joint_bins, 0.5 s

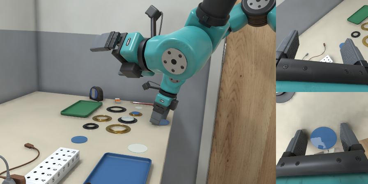R joints -2 55 86 142 -29 24, 704 -112 17, 25 4 -97, 14 -99 0, 74. L joints -3 25 128 1 -54 124, 649 264 279, 99 -10 -13, -16 -80 -58, 94. Camera 283 725 333, 52 -82 -23, -84 -54 6

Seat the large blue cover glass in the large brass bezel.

128 128 128 128 128 128 155 128 128 128 128 128 128 255
